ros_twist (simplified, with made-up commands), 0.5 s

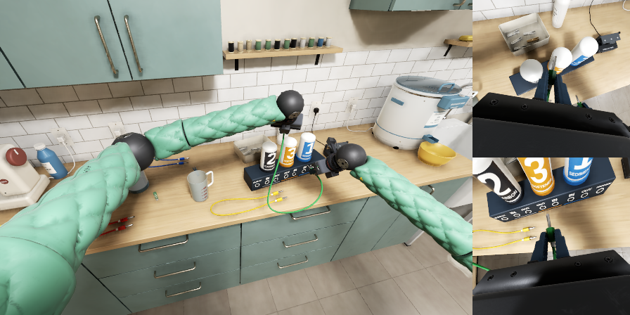R 820 -256 181, 54 26 -80, 43 -90 -1, 15. L 903 -118 320, 59 -8 -80, -14 -99 0, 13. Base. Head 6 38. Camera 153 4 754, 78 8 -62, 10 -99 0

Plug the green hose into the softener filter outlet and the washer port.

right_twist: {linear: {x: 0.117, y: -0.169, z: -0.103}, angular: {x: 0.00, y: 0.00, z: 0.04}}
right_gripper: {position: 0.000}
left_twist: {linear: {x: 0.153, y: -0.174, z: -0.015}, angular: {x: 0.00, y: -0.01, z: -0.09}}
left_gripper: {position: 0.000}
cmd_vel: {linear: {x: 0.000, y: 0.000}, angular: {z: -0.002}}
head: {pan: 0.00, tilt: 0.00}
